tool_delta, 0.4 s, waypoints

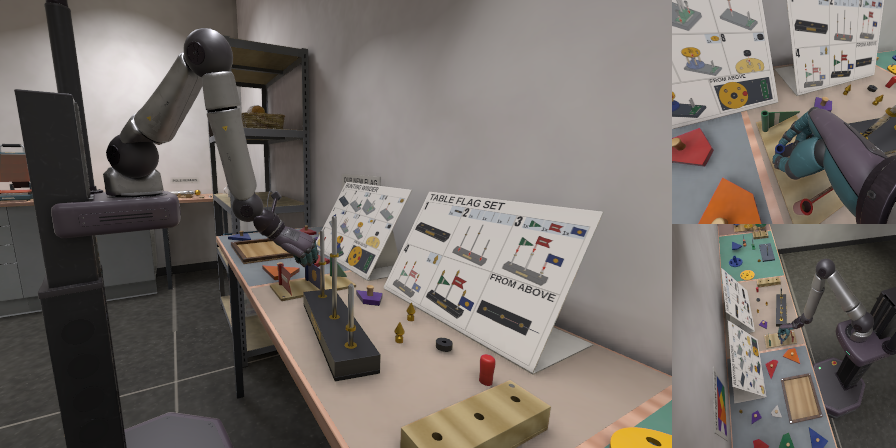R -83 287 913, 14 86 49, 96 0 -28, 6, tips 15 31 124, 15 60 126, 6 44 74, -10 40 66, -21 39 59. Base. Camera 353, 0 19 98, 100 0 0

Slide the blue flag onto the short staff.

R500500500500500500494t501508498i501491497m500500498r500500498l500500498 B500500500
